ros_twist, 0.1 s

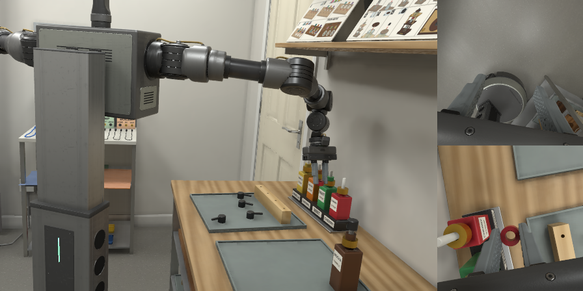R 276 -739 178, -29 -17 -94, -52 86 0, 25. L 426 484 234, 0 0 -100, 70 -72 0, 68. Base. Camera -1164 -762 598, 94 26 -22, 29 -96 7

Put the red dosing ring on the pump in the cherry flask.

right_twist: {linear: {x: 0.086, y: -0.202, z: 0.144}, angular: {x: 0.00, y: 0.00, z: 0.00}}
right_gripper: {position: 0.000}
left_twist: {linear: {x: 0.000, y: 0.000, z: 0.000}, angular: {x: 0.00, y: 0.00, z: 0.00}}
left_gripper: {position: 0.068}
cmd_vel: {linear: {x: 0.000, y: 0.000}, angular: {z: 0.00}}
